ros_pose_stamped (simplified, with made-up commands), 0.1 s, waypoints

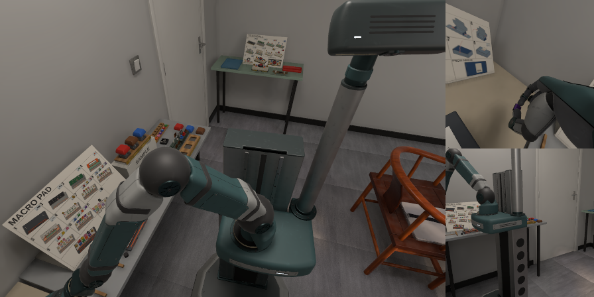R 392 -497 900, 33 -6 -94, 19 -97 13, 4, tips 19 33 106, 19 59 108, 7 45 63. Base. Camera 463 -22 1691, -74 -14 -65, -19 98 1
pose: {position: {x: 0.3921, y: -0.4973, z: 0.8999}, orientation: {x: 0.979, y: 0.108, z: 0.164, w: 0.050}}
gripper: {position: 0.0037}
thumb: {thumb_x: 0.0192, thumb_y: 0.0334, thumb_z: 0.1064}
index: {index_x: 0.0193, index_y: 0.0589, index_z: 0.1078}
middle: {middle_x: 0.0066, middle_y: 0.0453, middle_z: 0.0630}
base: {forward: 0.0000, left: 0.0000, turn_left: 0.000}

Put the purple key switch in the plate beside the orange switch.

pose: {position: {x: 0.3155, y: -0.5223, z: 0.8799}, orientation: {x: 0.982, y: 0.097, z: 0.150, w: 0.061}}
gripper: {position: 0.0005}
thumb: {thumb_x: 0.0199, thumb_y: 0.0424, thumb_z: 0.1015}
index: {index_x: 0.0193, index_y: 0.0515, index_z: 0.1041}
middle: {middle_x: 0.0066, middle_y: 0.0444, middle_z: 0.0629}
base: {forward: 0.0002, left: 0.0000, turn_left: 0.000}
